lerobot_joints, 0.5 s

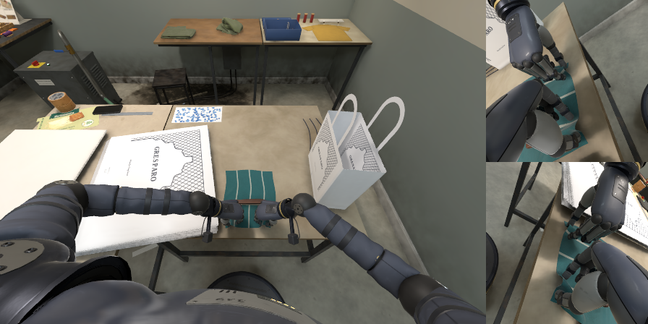R joints 23 27 -60 93 59 -54 -45, 381 -19 15, 0 0 -100, 4 100 0, 10, tips 14 28 125, 15 62 125, 6 44 74, -10 40 66, -21 39 60. L joints 40 47 -91 105 42 -28 2, 361 95 15, 1 -1 -100, -37 93 -1, 13, tips 15 -22 124, 16 -56 126, 6 -44 74, -10 -40 66, -21 -39 60. Torso joints 798. Base. Camera 122 14 742, 59 12 -80, 19 -98 0
{"right_j1.pos": 23.1, "right_j2.pos": 27.0, "right_j3.pos": -59.7, "right_j4.pos": 92.7, "right_j5.pos": 58.8, "right_j6.pos": -54.0, "right_j7.pos": -44.8, "right_grip.pos": 10, "right_thumb_x.pos": 14.4, "right_thumb_y.pos": 28.2, "right_thumb_z.pos": 124.6, "right_index_x.pos": 15.3, "right_index_y.pos": 62.4, "right_index_z.pos": 125.3, "right_middle_x.pos": 6.2, "right_middle_y.pos": 43.6, "right_middle_z.pos": 74.3, "right_ring_x.pos": -10.1, "right_ring_y.pos": 40.1, "right_ring_z.pos": 65.9, "right_little_x.pos": -21.4, "right_little_y.pos": 39.0, "right_little_z.pos": 59.7, "left_j1.pos": 39.7, "left_j2.pos": 46.6, "left_j3.pos": -91.1, "left_j4.pos": 104.5, "left_j5.pos": 42.5, "left_j6.pos": -27.7, "left_j7.pos": 1.7, "left_grip.pos": 14, "left_thumb_x.pos": 14.8, "left_thumb_y.pos": -21.7, "left_thumb_z.pos": 124.0, "left_index_x.pos": 16.2, "left_index_y.pos": -56.0, "left_index_z.pos": 125.6, "left_middle_x.pos": 6.3, "left_middle_y.pos": -43.6, "left_middle_z.pos": 74.3, "left_ring_x.pos": -9.7, "left_ring_y.pos": -40.2, "left_ring_z.pos": 65.8, "left_little_x.pos": -21.4, "left_little_y.pos": -39.3, "left_little_z.pos": 59.9, "t1.pos": 798.2, "forward.pos": 0.0, "left.pos": 0.0, "turn_left.pos": 0.0}

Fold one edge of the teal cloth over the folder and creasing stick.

{"right_j1.pos": 23.2, "right_j2.pos": 26.0, "right_j3.pos": -60.0, "right_j4.pos": 91.8, "right_j5.pos": 58.4, "right_j6.pos": -53.8, "right_j7.pos": -44.6, "right_grip.pos": 0, "right_thumb_x.pos": 14.8, "right_thumb_y.pos": 37.8, "right_thumb_z.pos": 123.7, "right_index_x.pos": 15.9, "right_index_y.pos": 54.9, "right_index_z.pos": 125.4, "right_middle_x.pos": 6.9, "right_middle_y.pos": 43.7, "right_middle_z.pos": 74.2, "right_ring_x.pos": -10.1, "right_ring_y.pos": 39.5, "right_ring_z.pos": 66.3, "right_little_x.pos": -21.1, "right_little_y.pos": 38.7, "right_little_z.pos": 60.2, "left_j1.pos": 41.1, "left_j2.pos": 45.4, "left_j3.pos": -92.9, "left_j4.pos": 103.7, "left_j5.pos": 41.5, "left_j6.pos": -27.5, "left_j7.pos": 3.7, "left_grip.pos": 7, "left_thumb_x.pos": 15.7, "left_thumb_y.pos": -26.2, "left_thumb_z.pos": 124.0, "left_index_x.pos": 17.4, "left_index_y.pos": -47.7, "left_index_z.pos": 124.7, "left_middle_x.pos": 6.1, "left_middle_y.pos": -44.0, "left_middle_z.pos": 74.0, "left_ring_x.pos": -9.8, "left_ring_y.pos": -40.2, "left_ring_z.pos": 65.3, "left_little_x.pos": -21.2, "left_little_y.pos": -39.3, "left_little_z.pos": 60.0, "t1.pos": 798.8, "forward.pos": 0.0, "left.pos": 0.0, "turn_left.pos": 0.0}
